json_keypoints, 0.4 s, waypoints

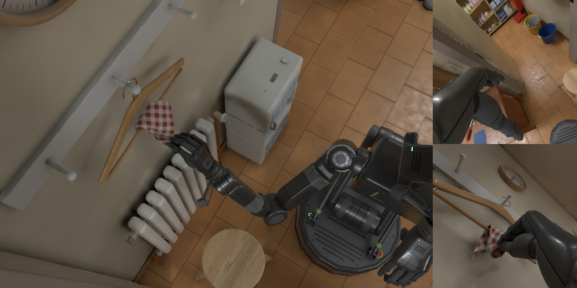R 371 -684 1268, -1 -99 16, 0 16 99, 0, tips 12 46 124, 21 49 125, 3 50 127, -12 47 121, -28 49 109. L 360 -26 1393, -9 0 -100, -100 0 9, 96, tips 15 12 123, 21 -106 124, 4 -106 125, -13 -107 122, -28 -104 102. Camera 661 -285 2447, -28 -22 -93, -52 85 -5
{"right": {"points": [371.5, -565.0, 1249.3, 370.8, -685.1, 1258.1, 370.8, -682.0, 1277.9], "thumb": [11.9, 46.3, 124.2], "index": [20.8, 49.0, 125.2], "middle": [3.1, 50.2, 126.6], "ring": [-12.3, 46.9, 121.2], "little": [-27.5, 48.9, 109.2]}, "left": {"points": [371.2, -25.9, 1512.2, 302.7, -26.2, 1397.9, 418.2, -26.2, 1387.5], "thumb": [15.0, 12.0, 123.1], "index": [21.1, -105.6, 124.2], "middle": [4.0, -106.2, 125.3], "ring": [-12.6, -106.9, 121.5], "little": [-28.2, -104.3, 102.2]}}

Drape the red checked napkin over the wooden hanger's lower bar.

{"right": {"points": [368.7, -536.5, 1299.2, 367.8, -656.9, 1299.7, 367.3, -655.1, 1320.1], "thumb": [18.9, 74.5, 110.4], "index": [19.0, 32.8, 117.5], "middle": [4.9, 39.1, 120.8], "ring": [-12.2, 47.6, 121.6], "little": [-27.7, 49.6, 109.2]}, "left": {"points": [370.0, -27.1, 1512.2, 301.8, -26.9, 1397.7, 417.3, -26.9, 1387.7]}}
